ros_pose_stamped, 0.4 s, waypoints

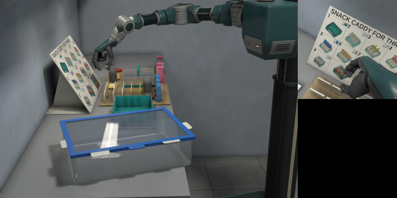R 668 -335 153, 6 24 -97, 97 -25 0, 25, tips 15 27 125, 24 67 125, 6 66 125, -10 40 66, -21 39 60. Base. Camera 976 1499 644, -26 -91 -33, -96 28 -2
pose: {position: {x: 0.6684, y: -0.3353, z: 0.1535}, orientation: {x: -0.784, y: -0.608, z: -0.099, w: 0.079}}
gripper: {position: 0.0250}
thumb: {thumb_x: 0.0149, thumb_y: 0.0269, thumb_z: 0.1246}
index: {index_x: 0.0235, index_y: 0.0672, index_z: 0.1250}
middle: {middle_x: 0.0059, middle_y: 0.0665, middle_z: 0.1248}
ring: {ring_x: -0.0100, ring_y: 0.0402, ring_z: 0.0662}
little: {little_x: -0.0214, little_y: 0.0389, little_z: 0.0596}
base: {forward: 0.0000, left: 0.0000, turn_left: 0.000}

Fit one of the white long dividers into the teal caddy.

pose: {position: {x: 0.6605, y: -0.3453, z: 0.0830}, orientation: {x: -0.790, y: -0.598, z: -0.105, w: 0.084}}
gripper: {position: 0.0248}
thumb: {thumb_x: 0.0152, thumb_y: 0.0271, thumb_z: 0.1246}
middle: {middle_x: 0.0059, middle_y: 0.0666, middle_z: 0.1248}
ring: {ring_x: -0.0101, ring_y: 0.0406, ring_z: 0.0661}
little: {little_x: -0.0211, little_y: 0.0388, little_z: 0.0599}
base: {forward: 0.0000, left: -0.0002, turn_left: -0.001}
